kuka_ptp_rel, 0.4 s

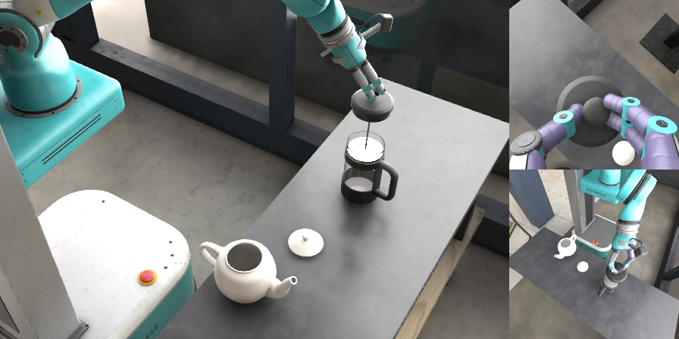R joints 60 52 65 -9 36 64, 370 -538 778, 26 -46 -85, -71 -69 15, 16, tips 0 -15 122, 10 15 122, -10 15 123. Torso joints 391. Camera -515 -892 1519, 57 40 -71, 56 -83 -2

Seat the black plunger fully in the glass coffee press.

PTP_REL {A1 -0.01, A2 7.04, A3 1.53, A4 2.58, A5 -10.00, A6 2.70}
GRIP(1.5)
SET_index({index_x 0.0, index_y 1.2, index_z 1.4})
